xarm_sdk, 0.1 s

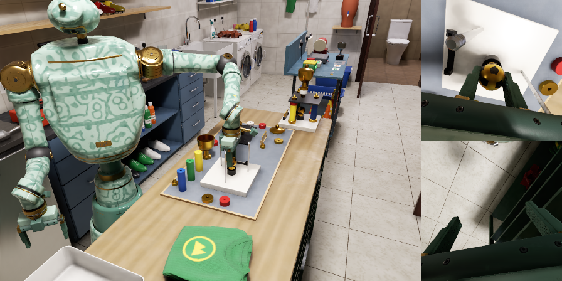R 374 -235 806, 0 0 -100, 0 100 0, 110. L 351 469 951, 0 1 -100, 77 -64 0, 38. Base. Camera 1295 78 1581, -84 27 -46, 32 95 -3
right.set_servo_cartesian([374.0, -234.6, 806.1, -180.0, -0.1, 180.0])
right.set_gripper_position(850)
left.set_servo_cartesian([350.8, 468.5, 950.7, -179.9, -0.3, 50.0])
left.set_gripper_position(290)
base.move(0.0, 0.0, 0.0)

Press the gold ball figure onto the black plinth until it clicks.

right.set_servo_cartesian([374.0, -234.8, 806.1, -180.0, 0.0, 180.0])
left.set_servo_cartesian([351.1, 468.7, 951.3, -179.8, -0.2, 50.0])
left.set_gripper_position(205)
